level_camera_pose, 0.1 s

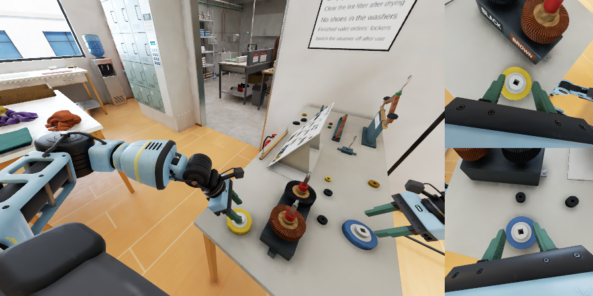R 468 455 227, -54 82 18, 29 -1 96, 54. L 52 460 272, 56 82 -7, -11 -1 -99, 55. Base. Camera 1324, 0 60 80, 100 0 0
R617614307446582518529499596054 L513615318556582493489499401055 B500500500

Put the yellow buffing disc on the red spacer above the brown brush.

hold
